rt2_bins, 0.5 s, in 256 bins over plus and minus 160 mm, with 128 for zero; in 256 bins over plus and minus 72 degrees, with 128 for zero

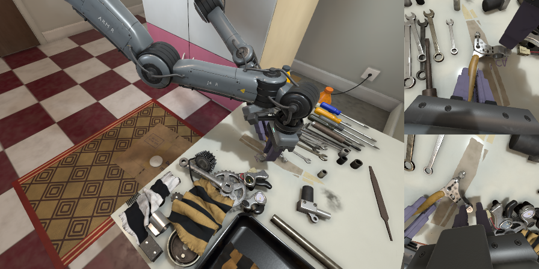R 632 -277 56, -2 -6 -100, 32 -95 5, 20. L 615 -176 20, 51 -49 -71, -70 -71 -1, 16. Base. Camera 522 -655 551, -18 60 -78, 95 31 2

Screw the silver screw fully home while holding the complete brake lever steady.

0 118 120 145 123 118 128 125 128 128 128 128 128 128 125 128 128 128
